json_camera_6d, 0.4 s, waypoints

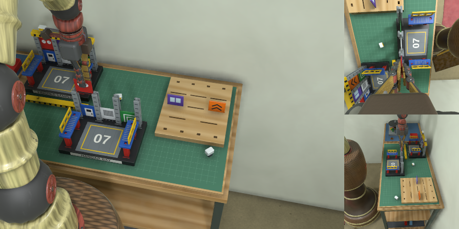R -274 -103 1248, 0 65 76, -20 75 -63, 3. Base. Camera 1094, 1 -65 -76
{"arm": {"position": [-0.274, -0.103, 1.248], "rotation": [0.980, 0.156, -0.127, -0.201, 0.747, -0.633], "gripper": 0.003}, "base": [0.000, 0.000, 0.000]}

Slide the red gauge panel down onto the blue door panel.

{"arm": {"position": [-0.274, -0.071, 1.285], "rotation": [0.979, 0.157, -0.127, -0.202, 0.749, -0.632], "gripper": 0.000}, "base": [0.000, 0.000, 0.000]}
